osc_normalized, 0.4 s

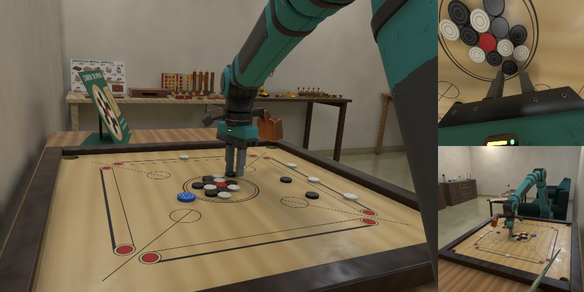R 873 -114 28, 0 0 -100, 95 30 0, 30. Base. Camera 107 215 289, 91 -34 -23, -33 -94 5

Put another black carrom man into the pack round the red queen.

[0.000, -0.005, -0.067, 0.001, 0.002, -0.015, 0.51, 0.000, 0.000, 0.000]
